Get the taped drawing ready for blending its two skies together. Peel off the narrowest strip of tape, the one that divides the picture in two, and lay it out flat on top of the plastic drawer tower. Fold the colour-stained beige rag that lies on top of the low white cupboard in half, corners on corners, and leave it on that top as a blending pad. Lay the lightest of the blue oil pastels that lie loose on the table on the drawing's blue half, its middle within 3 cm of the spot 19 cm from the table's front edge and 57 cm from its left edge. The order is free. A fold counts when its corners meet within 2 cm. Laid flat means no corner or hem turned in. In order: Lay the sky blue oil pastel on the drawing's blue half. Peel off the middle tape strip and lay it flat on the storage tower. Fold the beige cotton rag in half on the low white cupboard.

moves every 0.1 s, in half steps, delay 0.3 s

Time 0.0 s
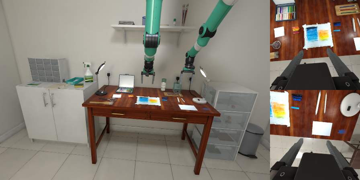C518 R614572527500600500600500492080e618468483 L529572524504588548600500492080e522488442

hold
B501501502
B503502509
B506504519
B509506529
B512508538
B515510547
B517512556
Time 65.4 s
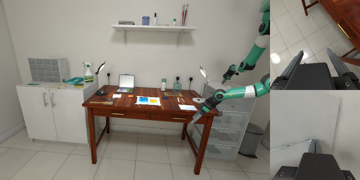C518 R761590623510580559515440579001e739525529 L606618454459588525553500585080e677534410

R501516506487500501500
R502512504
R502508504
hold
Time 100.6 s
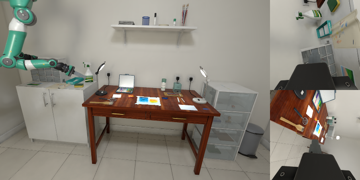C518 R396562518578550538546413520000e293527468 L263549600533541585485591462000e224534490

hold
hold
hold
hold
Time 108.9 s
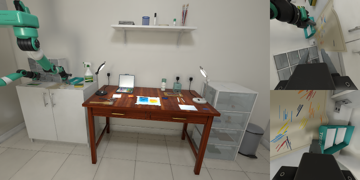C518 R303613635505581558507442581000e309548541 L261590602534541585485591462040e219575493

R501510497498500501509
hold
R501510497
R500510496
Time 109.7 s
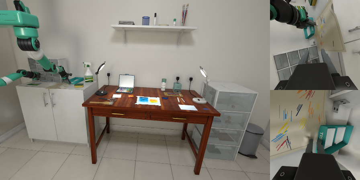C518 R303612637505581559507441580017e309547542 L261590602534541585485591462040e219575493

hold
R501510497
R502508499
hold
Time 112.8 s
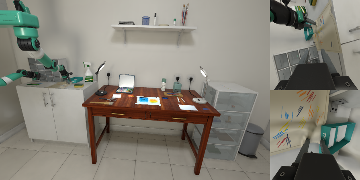C518 R303611638504583555507445583035e309542546 L261590602534541585485591462040e219575493

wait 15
R502516484496500500507
R502518480
R501518478
R502520475494500501508
hold
R501522478
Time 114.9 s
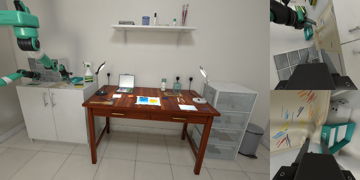C518 R303611638504583555507445583039e309544545 L261590602534541585485591462040e219575493

R502522480
R501520478493500499500
R501522478
hold
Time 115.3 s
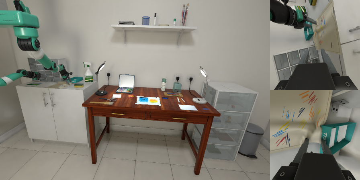C518 R303610637504584554507446584041e309545544 L261590602534541585485591462040e219575493

R499522483
hold
hold
hold
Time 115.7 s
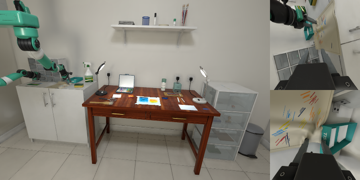C518 R303610636504585553507447584041e309545544 L261590602534541585485591462040e219575493

hold
R500522485498500501511
hold
hold
R500526480496502500500
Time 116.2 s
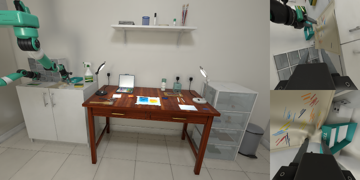C518 R303610636504584554506446584046e309545544 L261590602534541585485591462040e219575493

hold
hold
hold
hold
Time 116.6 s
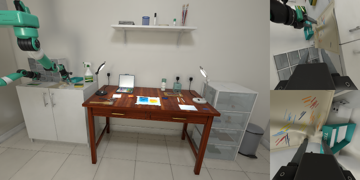C518 R303610636505584554507446584047e309546544 L261590602534541585485591462040e219575493

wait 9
R501526482498500501496
R501526482500500500488
R499526483503500501500
R501522487506500499500
R501518491506500499500
R500520489506500499497
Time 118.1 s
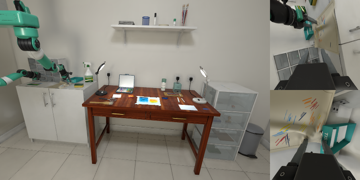C518 R303611635504584554507446584033e309547542 L261590602534541585485591462040e219575493

R500520489506500499500
R500518489506500499500
R499516487510500498500
R500512485514500498500
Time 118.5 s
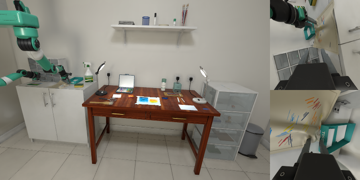C518 R303611634504582557507443582028e309550539 L261590602534541585485591462040e219575493

R501498482523500497500
R500484476527500497512
R500474461532500497500
R501468447534500498500
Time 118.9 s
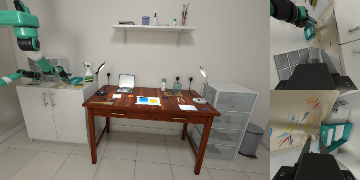C518 R302611634505577564506436576028e310555534 L261590602534541585485591462040e219575493

R503472425534500498500
R502476408533500497500
R501480397532500497500
R502484394529500496500
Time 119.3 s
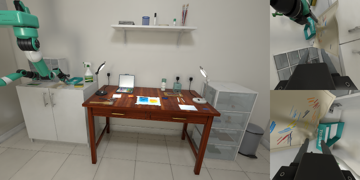C518 R303606626506564576505423564040e311566519 L261590602534541585485591462040e219575493

R502490394523500499500
R502498394517500499500
R502502393513500499500
R501504397510500498500
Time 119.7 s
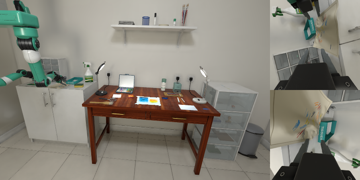C518 R303604611507553585504415553040e315573498 L261590602534541585485591462040e219575493

R503504425
R502502458504500500500
hold
hold
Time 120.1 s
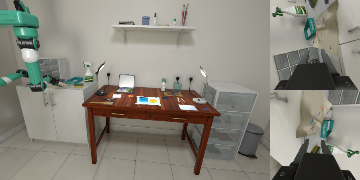C518 R303604594507547588504412547040e320575481 L261590602534541585485591462040e219575493

hold
hold
hold
R499502483 L492522521494488502500
